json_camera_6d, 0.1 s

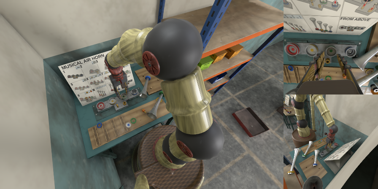R -129 -6 804, 4 59 81, 86 -44 27, 47. Camera 774, 0 -51 -86
{"arm": {"position": [-0.129, -0.006, 0.804], "rotation": [-0.515, -0.680, 0.523, 0.856, -0.437, 0.275], "gripper": 0.047}}

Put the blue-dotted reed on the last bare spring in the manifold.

{"arm": {"position": [-0.116, 0.020, 0.782], "rotation": [-0.734, -0.539, 0.414, 0.678, -0.614, 0.404], "gripper": 0.043}}
